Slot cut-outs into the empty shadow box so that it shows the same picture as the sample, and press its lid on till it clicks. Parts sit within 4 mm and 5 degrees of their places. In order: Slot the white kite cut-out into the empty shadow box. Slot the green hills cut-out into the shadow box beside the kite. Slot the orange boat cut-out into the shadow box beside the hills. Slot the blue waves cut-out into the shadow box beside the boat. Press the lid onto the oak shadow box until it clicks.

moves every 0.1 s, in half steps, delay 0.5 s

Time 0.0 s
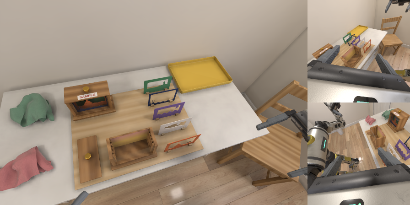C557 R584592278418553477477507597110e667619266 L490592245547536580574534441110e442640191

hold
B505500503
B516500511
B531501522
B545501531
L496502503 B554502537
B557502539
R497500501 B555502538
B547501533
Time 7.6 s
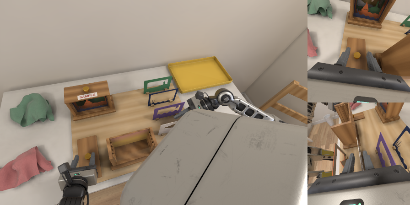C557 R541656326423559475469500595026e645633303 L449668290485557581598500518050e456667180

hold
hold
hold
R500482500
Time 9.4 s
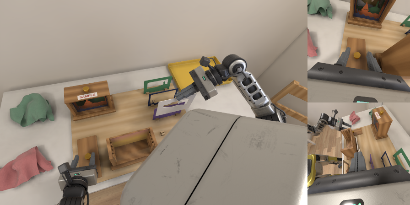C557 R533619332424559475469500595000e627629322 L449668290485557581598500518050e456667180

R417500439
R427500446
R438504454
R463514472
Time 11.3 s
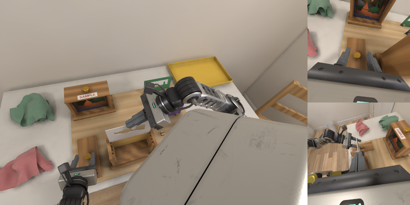C557 R492620303424560475469500595000e589630333 L449668290485557581598500518050e456667180

R500584500
R500582500
R500570500
R500548500
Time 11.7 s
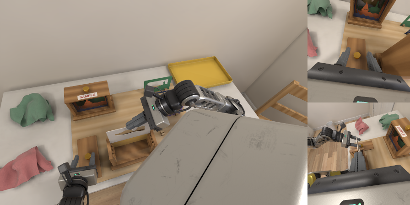C557 R492625303424560475469500595000e591633332 L449668290485557581598500518050e456667180

R500528500500500500510
R500514500500500500507
hold
hold
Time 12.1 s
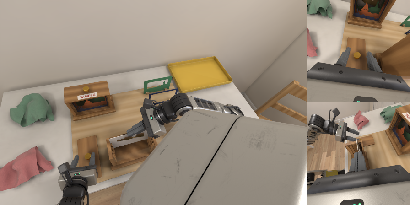C557 R492641303424560475469500595000e597642327 L449668290485557581598500518050e456667180

hold
L500500500
hold
hold
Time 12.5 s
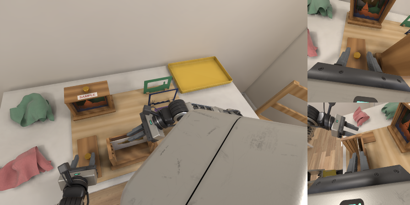C557 R492648303424559474468500595006e599645325 L449668290485557581598500518050e456667180

hold
R500480500
R502460505500500500504
R510454528
R520460558499500502509
R528476580
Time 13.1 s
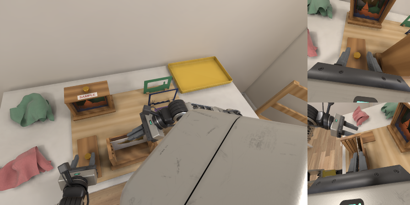C557 R492649303424560475469500595004e599645325 L449668290485557581598500518050e456667180

R532490594498500504509
R535498597
R535500597500500504500
R532500598
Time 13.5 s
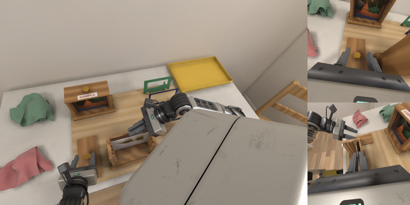C557 R493641307424559475469500595016e599642327 L449668290485557581598500518050e456667180

R532504598499500502500
R534506599499500502500
R535510597
R533514596
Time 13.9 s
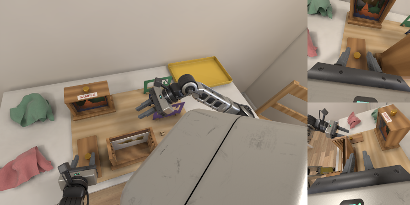C557 R500639327422558474468500595025e606639327 L449668290485557581598500518050e456667180

R533520596
R533522596
R532524594
R532524591500502500500
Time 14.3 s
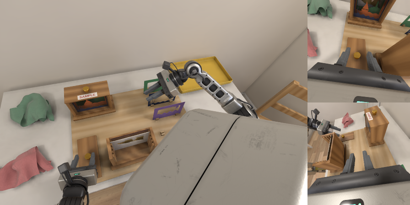C557 R508639348421556473468500595025e608637327 L449668290485557581598500518050e456667180

R530522585
R523518564
R514512541
R507508522
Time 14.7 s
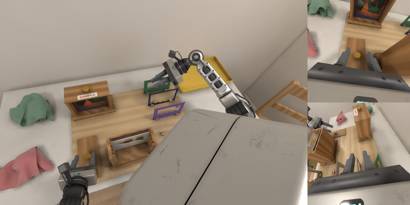C557 R515644369421555473468500595025e603634330 L449668290485557581598500518050e456667180

R502504510
hold
hold
hold
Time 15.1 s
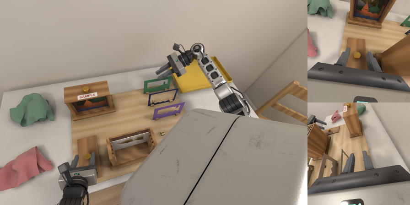C557 R520648384421555473468501595025e593628333 L449668290485557581598500518050e456667180

R502516501
R500530500
R500536500
R500532500
R500520500
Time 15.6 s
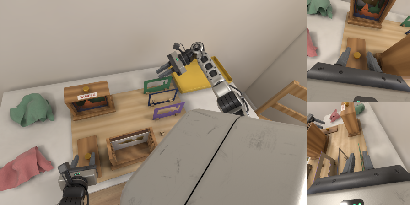C557 R521648386421555474469500595025e590626334 L449668290485557581598500518050e456667180

hold
R500500500
R500500500502500501475
hold
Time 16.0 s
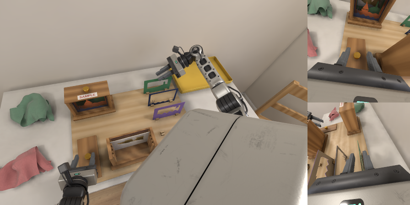C557 R521653386421555474469500595025e590627333 L449668290485557581598500518050e456667180

hold
hold
hold
hold
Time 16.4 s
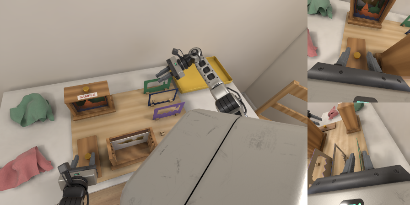C557 R521656386421555474469500595025e590628333 L449668290485557581598500518050e456667180

R500480500
R499458497
R501434489500500500500
R504418479
R503404472
R503396468
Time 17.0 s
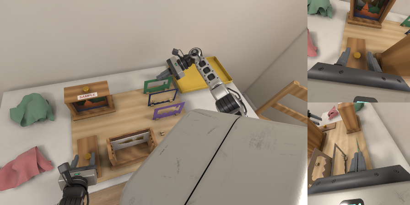C557 R521656386421555474469500595000e590629333 L449668290485557581598500518050e456667180

R502396462
R496404455
R484430435
R473458414e523522491
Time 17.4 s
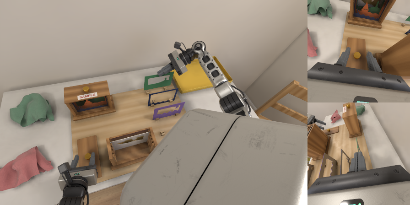C557 R521646385421555474469500595000e594626334 L449668290485557581598500518050e456667180

R464482400e523530490
R462494396
R460500396
R460502396
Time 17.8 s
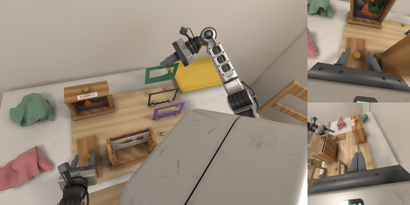C557 R521621376421556474469500595000e599621334 L449668290485557581598500518050e456667180

R460502396
R460500396
R459500397
R461500398
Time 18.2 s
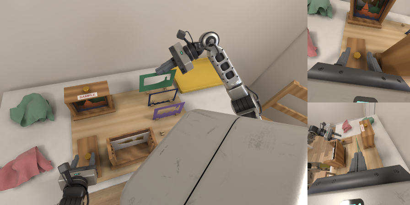C557 R514616356421556475469500595000e605625332 L449668290485557581598500518050e456668180

R461498398
R461500398
R465502407
R470504423
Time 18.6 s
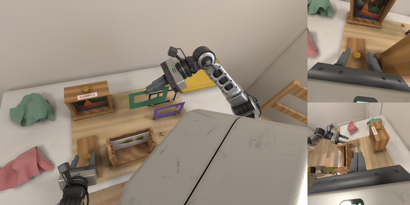C557 R506616334421555475469500595000e605628331 L449668290485557581598500518050e456668180

R483514451
R491520477
R497518494
R499508497
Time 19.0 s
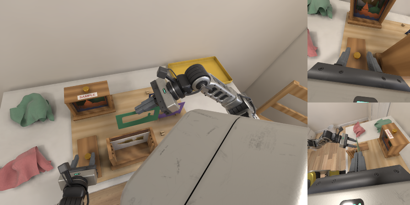C557 R497616312421555474469500595000e599628333 L449668290485557581598500518050e456668180

hold
hold
hold
R499504502
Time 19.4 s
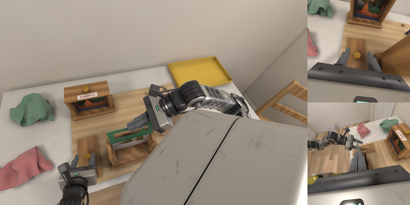C557 R493618300421555474469500595000e593629333 L449668290485557581598500518050e456668180

R500508500
R500516500
R500524500
R500538500
R500552500
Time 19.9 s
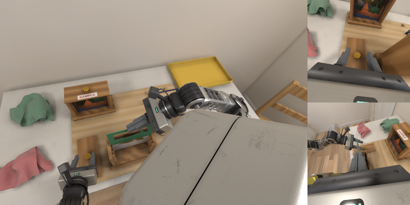C557 R493619300421555474469500595000e593629333 L449668290485557581598500518050e456668180

R500572500
R500586500
R500582500
R500568500
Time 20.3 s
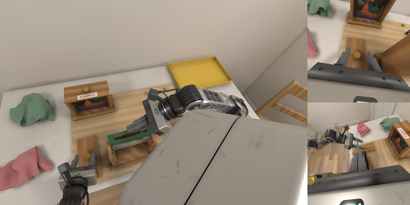C557 R493623300421555474469500595000e594631332 L449668290485557581598500518050e456668180

R500548500
R500528500500500500510
R500512500500500500507
hold
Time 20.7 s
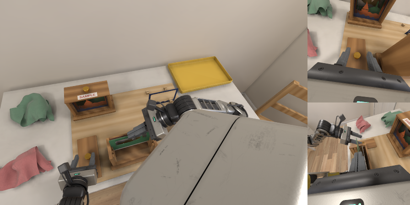C557 R493637300421555474469500595000e599639328 L449668290485557581598500518050e456668180

hold
R500500500
hold
hold
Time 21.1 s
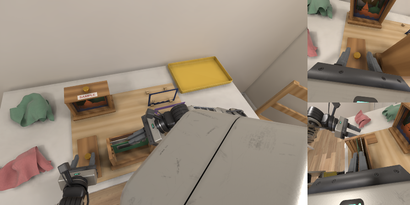C557 R493648299421555474469500595010e603644325 L449668290485557581598500518050e456668180

R500480500
R504460500500500500506
R529454501501500498500
R560462506500500496516
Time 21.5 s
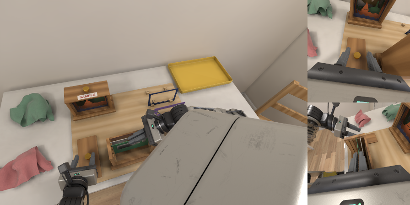C557 R493649300421555474469500595004e603644325 L449668290485557581598500518050e456668180

R586478509500500496500
R598494511501500494500
R603506511501500494500
R605512510503498495500
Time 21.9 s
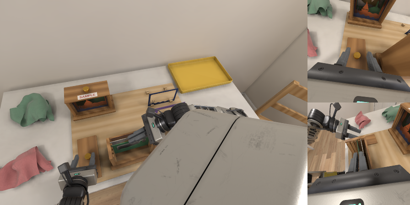C557 R493645300421555474469500595008e602643326 L449668290485557581598500518050e456668180

R604518509502498496500
R601524510
R597530508
R588530508
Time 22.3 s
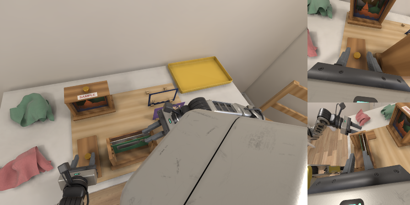C557 R510639302423558475469500595024e618636324 L449668290485557581598500518050e456668180

R567522510501500498500
R546514511
R525508504
R512504499
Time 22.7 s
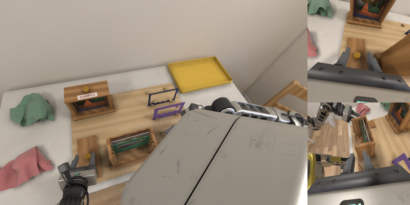C557 R532643304424560475469500595024e645619310 L449668290485557581598500518050e456668180

R503502499
hold
hold
R501516498
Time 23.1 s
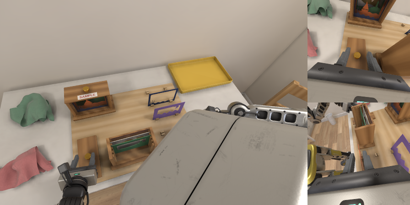C557 R546648305424561475469500595024e653594296 L449668290485557581598500518050e456668180

R501530498
R500536500
R500532500
R500520500
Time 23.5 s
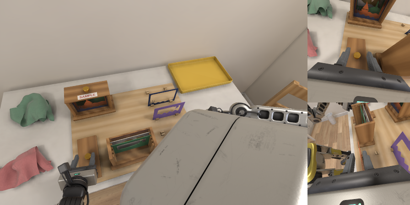C557 R548648306425561475469500595024e654593295 L449668290485557581598500518050e456668180

hold
hold
R500500500500500500475
hold
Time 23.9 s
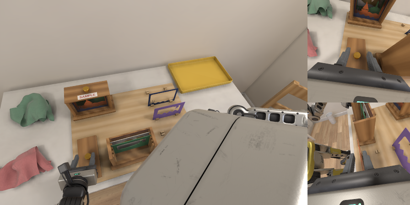C557 R548653305425561475469500595024e653595297 L449668290485557581598500518050e456668180

hold
hold
hold
hold
